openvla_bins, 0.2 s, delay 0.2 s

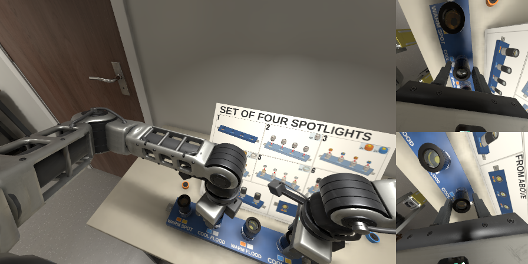R 219 252 371, 0 74 67, 55 -56 61, 48. L 48 213 414, 0 74 67, 65 -51 57, 48. Base. Camera 508, 0 -74 -67

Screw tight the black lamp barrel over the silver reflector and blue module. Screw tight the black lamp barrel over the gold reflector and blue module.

128 128 128 128 128 128 60 128 128 128 128 128 128 61 128 128 128
